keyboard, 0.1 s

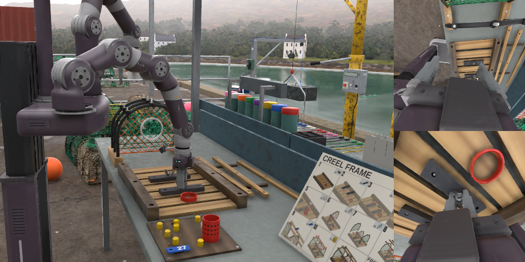R -49 544 1507, -1 100 0, -26 0 -96, 19. L -291 173 1837, 0 100 0, 99 0 10, 94. Base. Camera 591, 0 21 98, 100 -2 0

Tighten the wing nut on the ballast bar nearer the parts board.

R> z35
